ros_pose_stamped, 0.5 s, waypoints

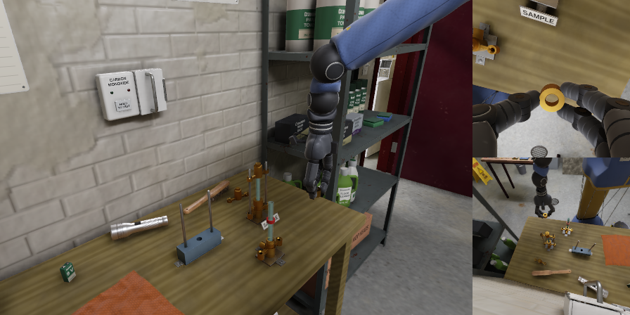R 415 -653 997, -1 -2 -100, -8 -100 2, 21, tips 0 -24 176, 15 21 178, -15 18 177. Base. Camera 250 100 1415, 46 -80 -39, -87 -49 -3
pose: {position: {x: 0.4146, y: -0.6532, z: 0.9970}, orientation: {x: 0.999, y: -0.040, z: -0.002, w: 0.011}}
gripper: {position: 0.0214}
thumb: {thumb_x: 0.0000, thumb_y: -0.0244, thumb_z: 0.1763}
index: {index_x: 0.0152, index_y: 0.0207, index_z: 0.1781}
middle: {middle_x: -0.0152, middle_y: 0.0183, middle_z: 0.1775}
base: {forward: 0.0000, left: 0.0000, turn_left: 0.000}

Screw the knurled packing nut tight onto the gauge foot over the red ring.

pose: {position: {x: 0.4803, y: -0.5101, z: 1.0615}, orientation: {x: 0.975, y: 0.224, z: 0.001, w: 0.010}}
gripper: {position: 0.0064}
thumb: {thumb_x: 0.0000, thumb_y: -0.0137, thumb_z: 0.1725}
index: {index_x: 0.0152, index_y: 0.0115, index_z: 0.1751}
middle: {middle_x: -0.0152, middle_y: 0.0113, middle_z: 0.1752}
base: {forward: 0.0000, left: 0.0001, turn_left: 0.000}
